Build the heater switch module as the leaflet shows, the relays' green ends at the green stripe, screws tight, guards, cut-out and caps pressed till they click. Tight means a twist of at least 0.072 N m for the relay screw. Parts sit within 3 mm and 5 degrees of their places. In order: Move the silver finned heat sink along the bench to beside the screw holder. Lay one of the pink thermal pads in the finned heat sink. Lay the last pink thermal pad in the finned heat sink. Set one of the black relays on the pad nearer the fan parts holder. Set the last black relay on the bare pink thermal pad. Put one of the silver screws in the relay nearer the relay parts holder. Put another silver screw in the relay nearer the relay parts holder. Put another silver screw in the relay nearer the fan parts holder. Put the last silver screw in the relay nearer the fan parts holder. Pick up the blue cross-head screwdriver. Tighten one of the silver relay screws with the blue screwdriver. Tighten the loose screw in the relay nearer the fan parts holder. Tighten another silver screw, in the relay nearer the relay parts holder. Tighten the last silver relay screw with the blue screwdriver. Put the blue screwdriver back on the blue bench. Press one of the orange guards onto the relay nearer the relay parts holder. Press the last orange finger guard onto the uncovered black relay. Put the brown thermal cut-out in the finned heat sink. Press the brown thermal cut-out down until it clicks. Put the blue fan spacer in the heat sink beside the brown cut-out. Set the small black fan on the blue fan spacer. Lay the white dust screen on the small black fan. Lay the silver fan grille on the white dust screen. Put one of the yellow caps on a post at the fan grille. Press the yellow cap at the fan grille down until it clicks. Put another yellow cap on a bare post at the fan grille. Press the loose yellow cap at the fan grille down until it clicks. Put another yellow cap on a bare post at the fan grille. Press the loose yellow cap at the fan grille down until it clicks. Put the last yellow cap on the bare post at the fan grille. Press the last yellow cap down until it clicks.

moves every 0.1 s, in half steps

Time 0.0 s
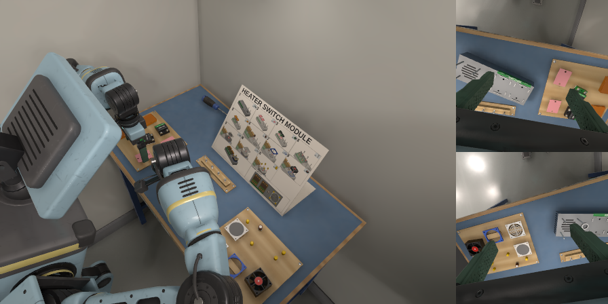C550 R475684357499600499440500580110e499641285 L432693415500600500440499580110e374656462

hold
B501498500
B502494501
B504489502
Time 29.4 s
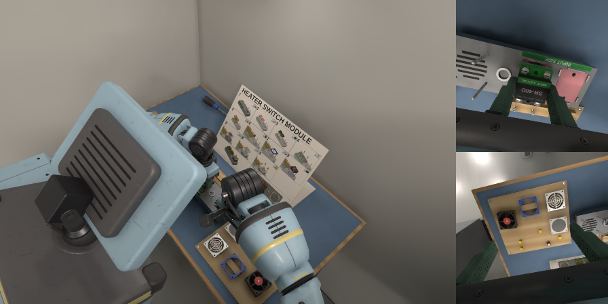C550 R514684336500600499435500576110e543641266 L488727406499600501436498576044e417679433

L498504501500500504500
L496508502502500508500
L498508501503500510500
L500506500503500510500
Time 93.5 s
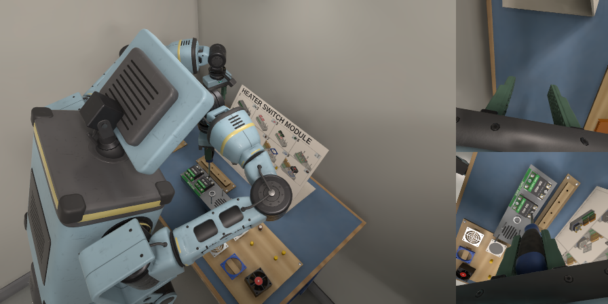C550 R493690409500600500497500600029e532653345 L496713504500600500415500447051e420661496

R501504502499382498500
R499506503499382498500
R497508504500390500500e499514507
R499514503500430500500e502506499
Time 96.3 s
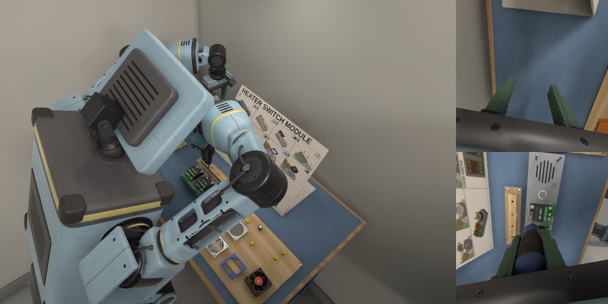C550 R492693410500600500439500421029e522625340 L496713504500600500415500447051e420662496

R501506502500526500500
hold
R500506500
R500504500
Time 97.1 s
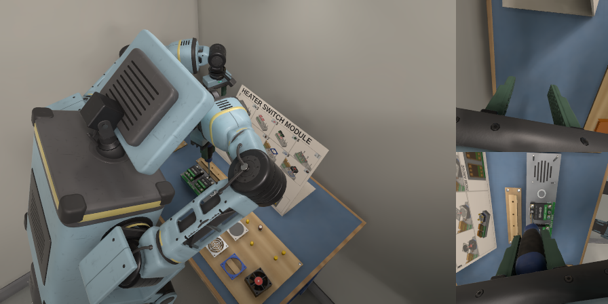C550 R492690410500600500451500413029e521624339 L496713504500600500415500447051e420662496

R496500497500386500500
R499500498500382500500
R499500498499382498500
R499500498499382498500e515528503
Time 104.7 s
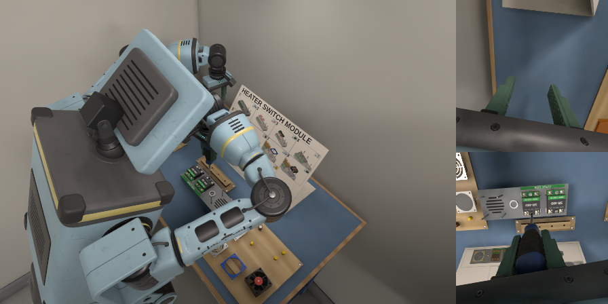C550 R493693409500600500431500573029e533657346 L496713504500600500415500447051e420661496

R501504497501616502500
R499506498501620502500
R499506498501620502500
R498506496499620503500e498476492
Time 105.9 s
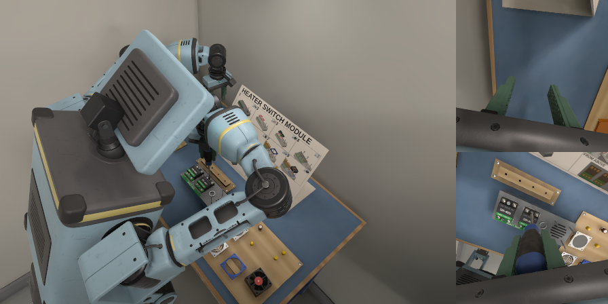C550 R493693409501600500594499466029e530641342 L496713504500600500415500447051e420662496

R496506502500622504500e488468495
R496506502499622503500
R496506502499620503500
R496506502501622502500
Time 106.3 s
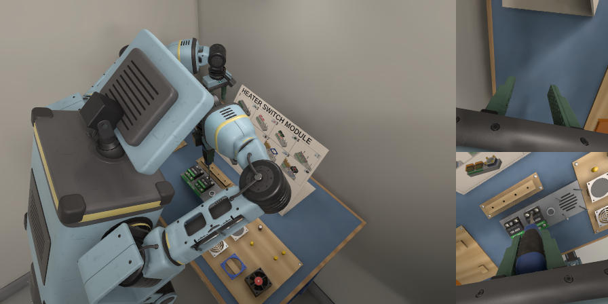C550 R492693409501600500543500410029e527634341 L496713504500600500415500447051e420661496

R499506503501620502500
R499506503501620502500e480466497
R501506502501622502500
R501506502501612502500
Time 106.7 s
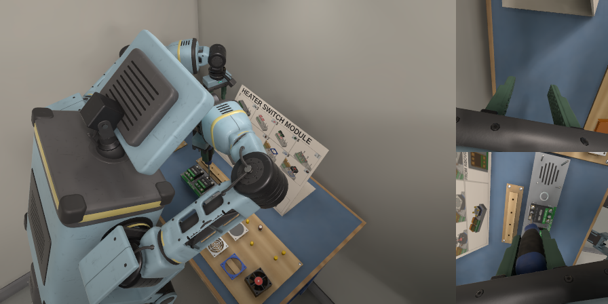C550 R492693409500600500447500415029e523627340 L496713504500600500415500447051e420662496

R501506502501570502500
R501506502501528502500
hold
hold
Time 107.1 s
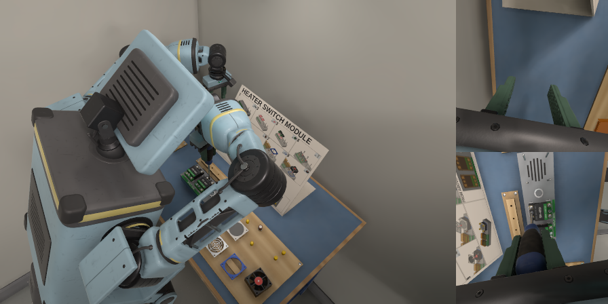C550 R493693410500600500430500428029e521625340 L496713504500600500415500447051e420662496

R500492500
R500480500500492500500
R500482500500452500500
R497492499500406500500
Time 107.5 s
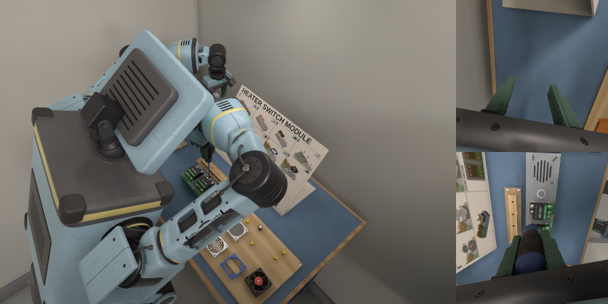C550 R492691409500600500450500413029e522625339 L496713504500600500415500447051e420662496

R499500498500384500500e520530503
R499500498499382498500
R499500498499382498500
R498500496500382500500
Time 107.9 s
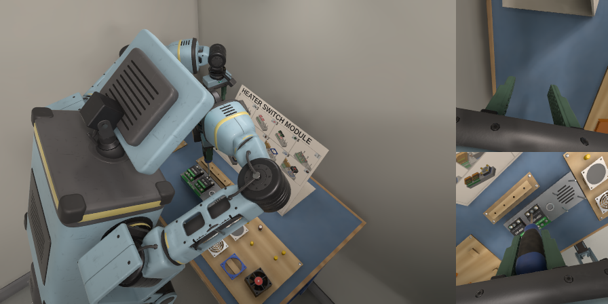C550 R492691409500600500526500403029e526632340 L496713504500600500415500447051e420661496

R501500497500382500500
R502500499502382499500
R502500499502380499500
R501500497499380498500e511528503
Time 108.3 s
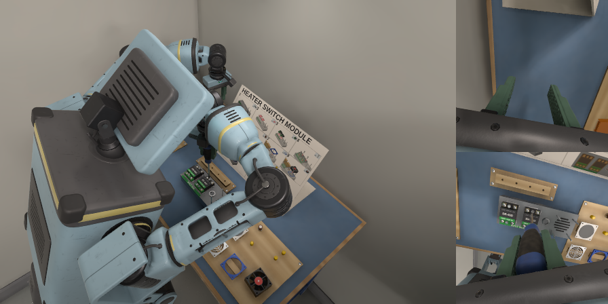C550 R493691409500600501592501460029e530640341 L496713504500600500415500447051e420661496

R502500499499382498500
R501500502499382498500
R501500502500382500500
R503500501500380500500e505520504
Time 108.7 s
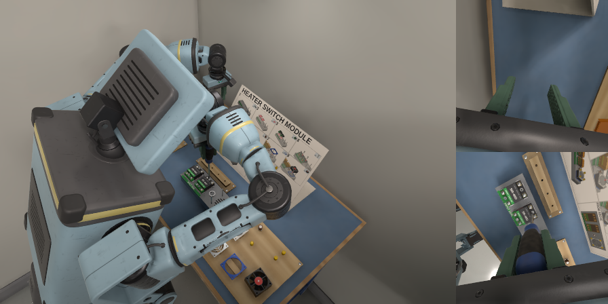C550 R493691409500600500589500546029e531647343 L496713504500600500415500447051e420661496

R503500501500382500500
R501498502501382497500
R501498502501380497500
R501500502499380498500
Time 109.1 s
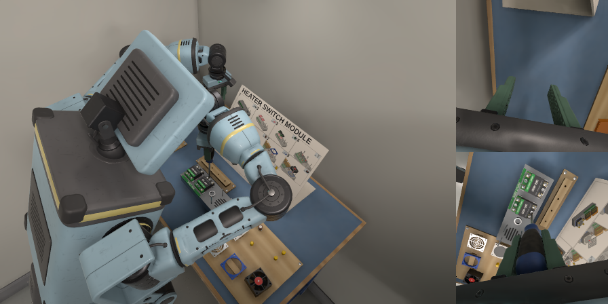C550 R493690409500600500508500600029e532651344 L496713504500600500415500447051e420662496

R499502503500382500500
R499506503500382500500
R499506503499382498500e501520506
R499508503499388498500
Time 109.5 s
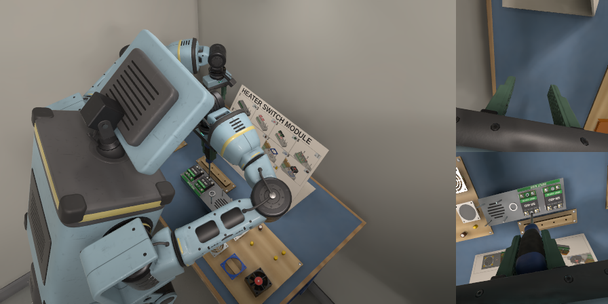C550 R493691409500600500428500570029e533657346 L496712504500600500415500447051e420662496

R498512501500430500500e499504503
R500518500500484500500e503500494
R502510499502546499500e501486493
R500508500501594502500
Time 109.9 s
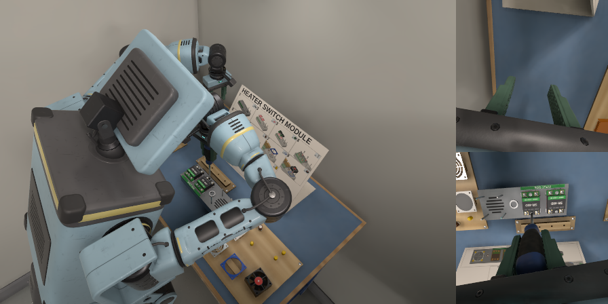C550 R493694409500600500431500572029e533656346 L496713504500600500415500447051e420661496

R502506499501616502500
R499506498501620502500
R499506498501620502500e500480491
R498506496501622502500
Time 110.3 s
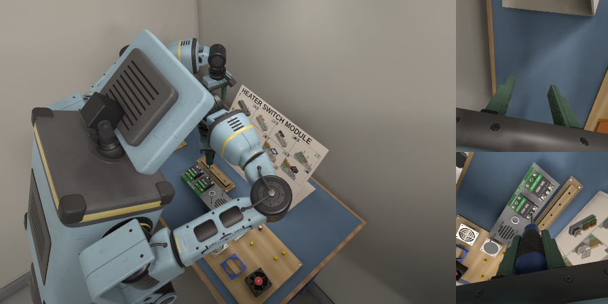C550 R494694409500600500513500599029e533652344 L496713504500600500415500447051e420662496

R498506496501622502500
R498506496499620503500e498480492
R497506499499620503500
R497506499499620503500e494474494
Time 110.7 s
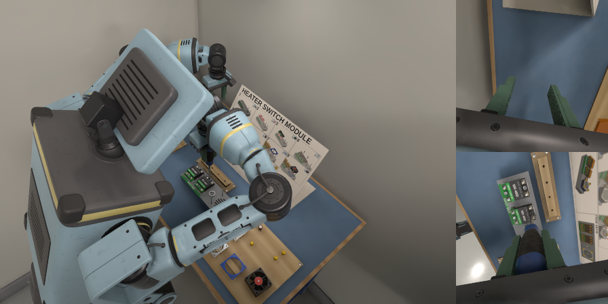C550 R493694409501600500579499562029e532648343 L496712504500600500415500447051e420661496

R497506499499622503500
R495506498499622503500
R496506500499620503500e491472496
R496506500499620503500
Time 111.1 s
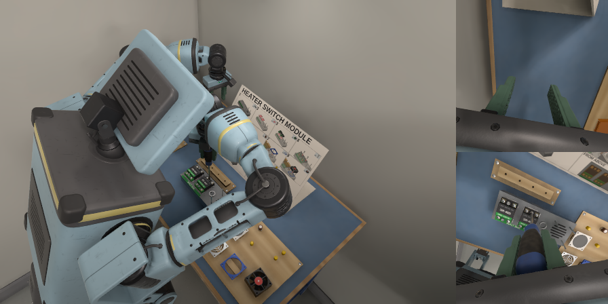C550 R493694409501600500594500466029e530641342 L496713504500600500415500447051e420661496

R496506500499620503500
R496506502501620502500
R496506502501622502500e486468496
R499506503502622504500
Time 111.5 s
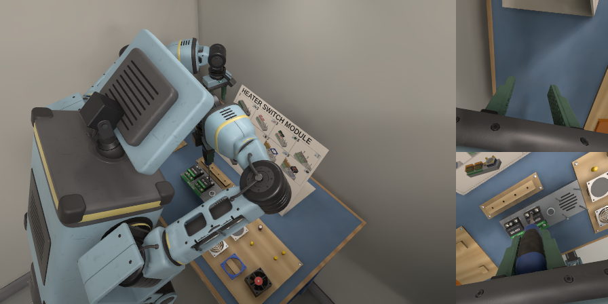C550 R492694409501600500542500409029e527635341 L496713504500600500415500447051e420661496

R499508503502620504500e484468495
R499508503501620502500e480466497
R499508503501620502500e478466498
R501508502501612502500e479468500
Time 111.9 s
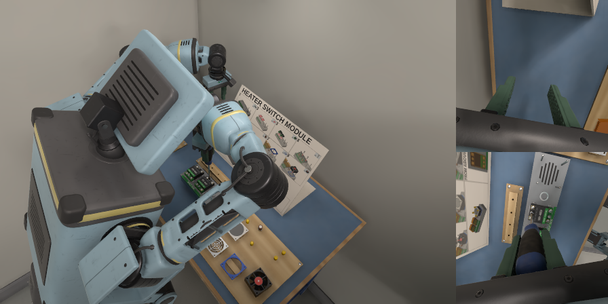C550 R492694409500600500447500415029e523627340 L496713504500600500415500447051e420662496

R501508502501570502500
R501508502500526500500
hold
hold
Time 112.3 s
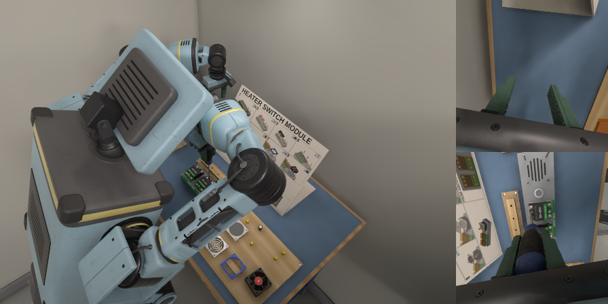C550 R492694410500600500431500428029e521624340 L496713504500600500415500447051e420661496

R502492499501502502500
R502480499501494502500
R500482500500452500500
R497492499499406498500
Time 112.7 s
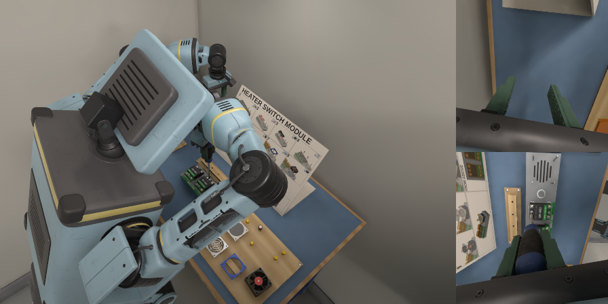C550 R492691409500600500442500418029e522625339 L496713504500600500415500447051e420661496

R499500498499386498500
R499500498500382500500
R499500498500382500500
R501500497500380500500
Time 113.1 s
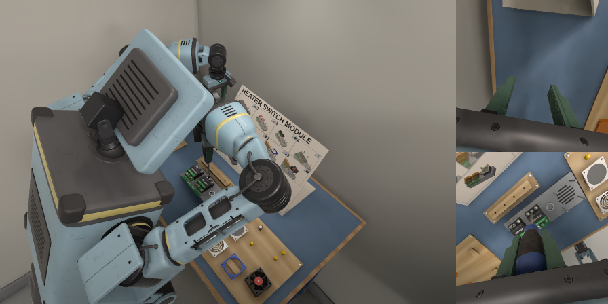C550 R492691409500600500537500407029e527633340 L496713504500600500415500447051e420661496

R501500497499382498500e514530504
R501500497501382497500
R500500500502382499500
R502500499500382500500
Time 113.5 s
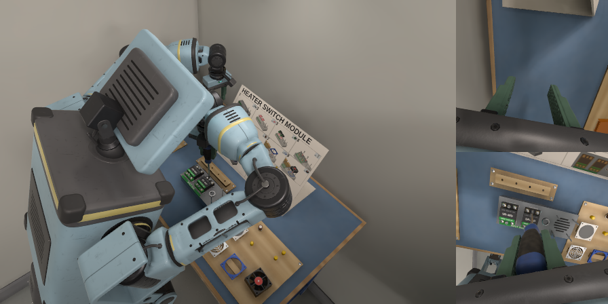C550 R493691409500600501596500470029e530640341 L496713504500600500415500447051e420661496

R502500499499382498500e507524505
R503498501499382498500
R501498502500382500500
R503500501500382500500
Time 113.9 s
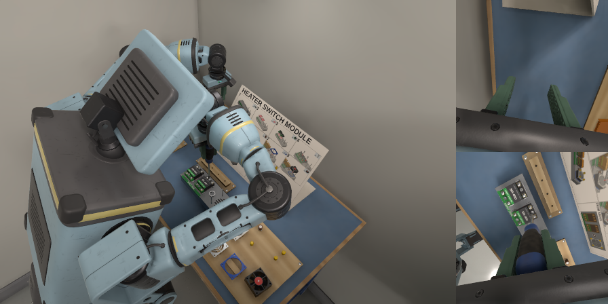C550 R493691409500600500583500555029e531646343 L496713504500600500415500447051e420661496

R503502501499382498500
R501500502499380498500e502518508
R499500503500380500500
R499500503502380499500
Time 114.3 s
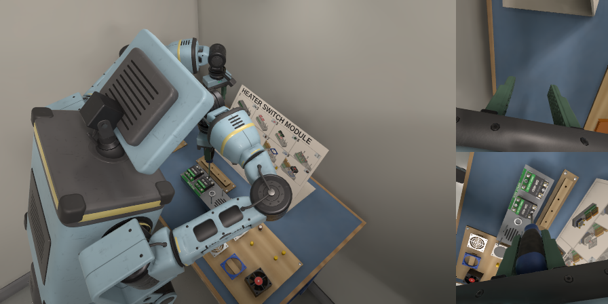C550 R493691409499600500508500600029e532651344 L496713504500600500415500447051e420661496

R501502502501382497500
R499504503499382498500
R497506504499382498500
R499508503499390498500
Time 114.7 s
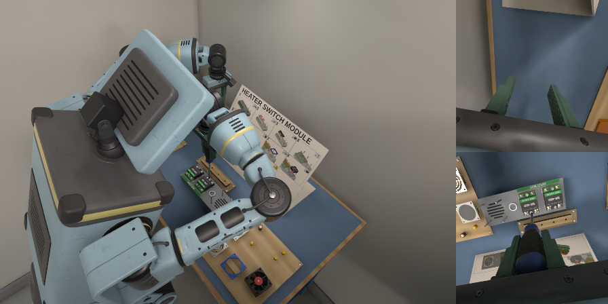C550 R493692410500600500428500570029e533657347 L496713504500600500415500447051e420661496

R500512500500430500500e502508499
R500516500500484500500e503488489
R501512497500544500500e501470486
R500508500501592502500e499470489
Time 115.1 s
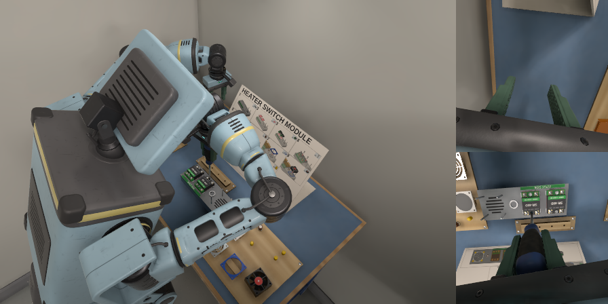C550 R493694409500600500431500573029e533655345 L496713504500600500415500447051e420661496

R502506499501614502500
R499506498501618502500
R499506498501618502500
R499506498501618502500e496478493
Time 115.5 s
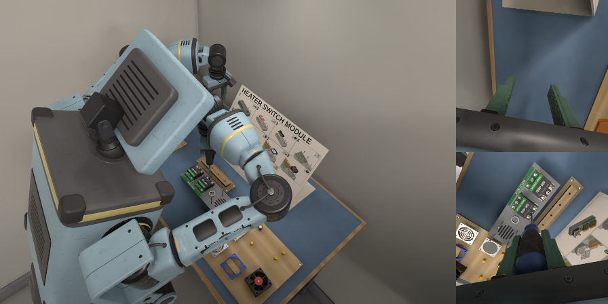C550 R493694409500600500511500599029e532651344 L496713504500600500415500447051e420661496

R499506498499618503500
R498506496499620503500
R498506496501620502500
R496506497501618502500e494476494
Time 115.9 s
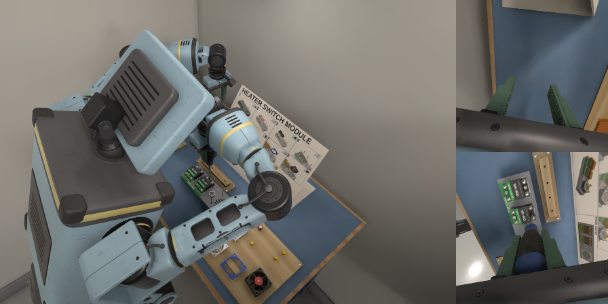C550 R493694408500600501584499555029e531646342 L496713504500600500415500447051e420662496

R497506499499612503500
R496506500499606503500
R496506500499608503500
R496506500499614503500
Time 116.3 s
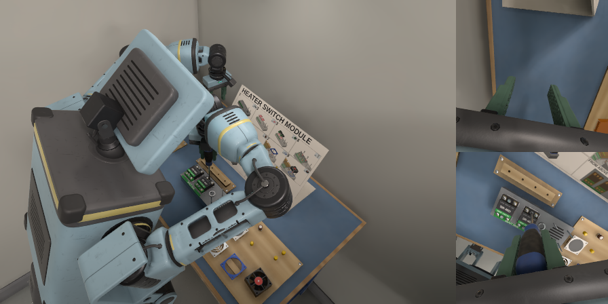C550 R493694408501600500597500476029e530640341 L496713504500600500415500447051e420661496

R496506502499616503500
R496506502499618503500
R496506502501618502500
R498506501501618502500e486470496
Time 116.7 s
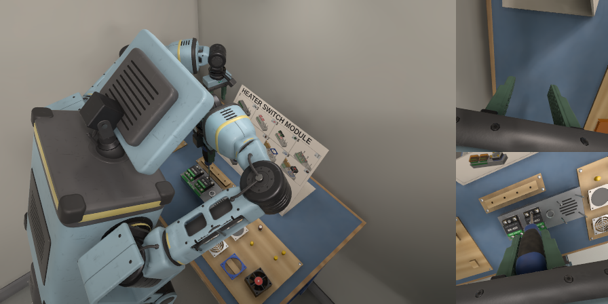C550 R493694409501600500554500416029e527635341 L496713504500600500415500447051e420661496

R498506501501620502500
R499508503501618502500
R499508503499618503500e478466498
R501508502501616502500
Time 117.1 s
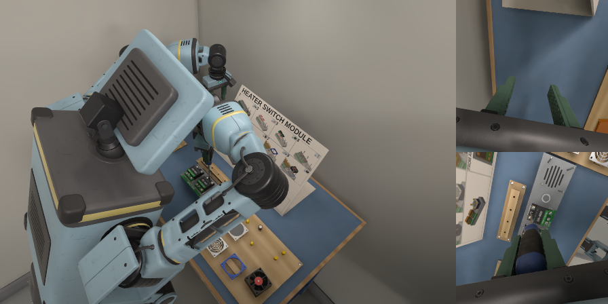C550 R492694409500600500459500409029e523627340 L496713504500600500415500447051e420661496

R501508502500582500500
R501508502500538500500
hold
hold
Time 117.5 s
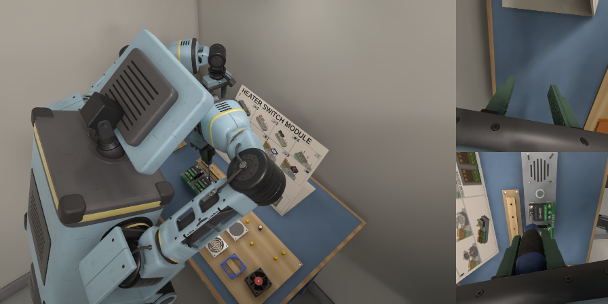C550 R492694410500600500436500423029e521624340 L496713504500600500415500447051e420662496

R500492500
R500480500500492500500
R499480498500450500500
R499492498500406500500
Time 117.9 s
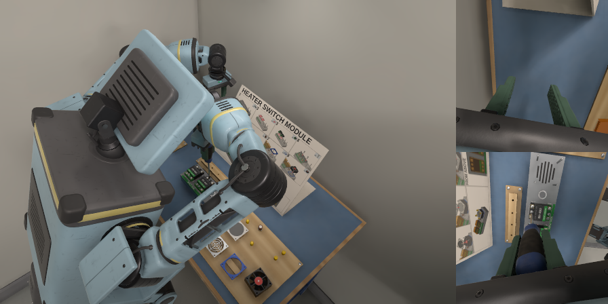C550 R492691409500600500458500409029e522624339 L496713504500600500415500447051e420662496

R499500498500388500500
R499500498499384498500
R499502498499382498500
R501504497500382500500e517532502
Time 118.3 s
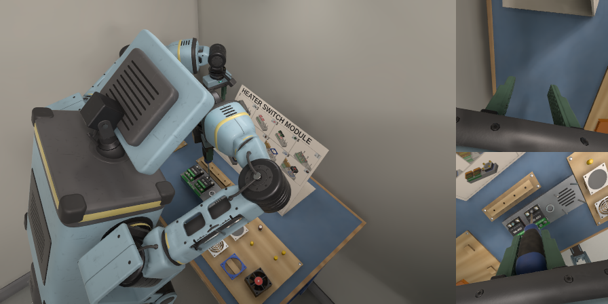C550 R492691409500600500533500406029e526633340 L496713504500600500415500447051e420661496

R502506499500382500500
R502508499502390499500
R500514500502430499500
R500518500500482500500
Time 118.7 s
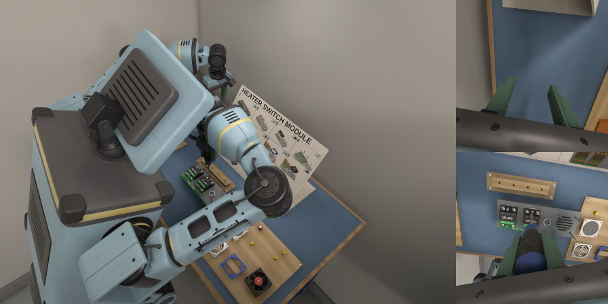C550 R493693409500600501588500453029e530639341 L496713504500600500415500447051e420662496

R499512498498532501500
R497508499501566502500
R498508501499582503500e490478499
R497506504499586503500
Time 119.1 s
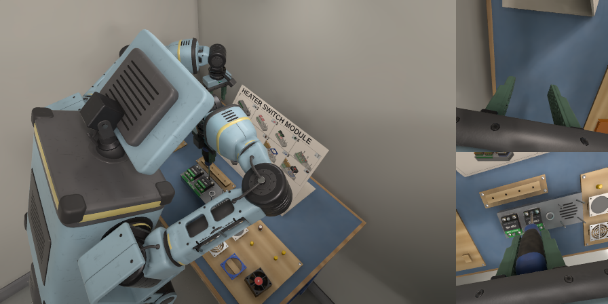C550 R493694409500600501563500422029e528637341 L496713504500600500415500447051e420662496

R496506502498584501500
R498506501501578502500
R500506500501552502500
hold
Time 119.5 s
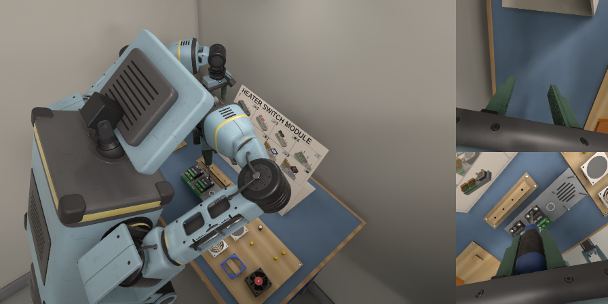C550 R492694409501600501516500401029e526633340 L496713504500600500415500447051e420662496

hold
hold
R500504500498490501500
R500502500498480501500
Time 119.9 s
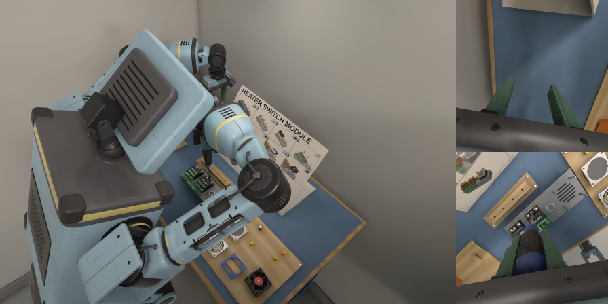C550 R492694409500600500519500402029e526633340 L496713504500600500415500447051e420662496

R500490500500484500500
R500478500501486502500
R499476498500452500500
R500484496499410498500
